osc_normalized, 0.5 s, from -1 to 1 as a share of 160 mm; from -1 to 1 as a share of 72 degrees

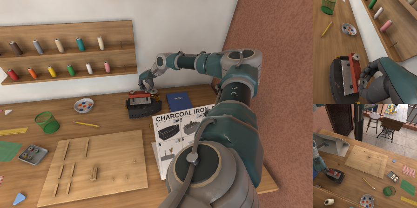R 463 -602 179, -2 0 -100, 100 -2 -2, 18, tips 16 33 123, 24 66 125, 6 66 125, -10 42 57, -22 42 51. Base. Head -60 45. Camera 94 -76 705, 36 -61 -71, -86 -51 0

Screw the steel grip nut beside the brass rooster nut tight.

[-0.001, -0.003, -0.001, -0.013, -0.002, -0.425, 0.94, 0.000, 0.000, 0.000, 0.000, 0.000, 0.000, 0.000, 0.000, 0.000, 0.000, 0.000, 0.000, 0.000, 0.000, 0.000, 0.000, 0.000, 0.000, 0.000, 0.000]
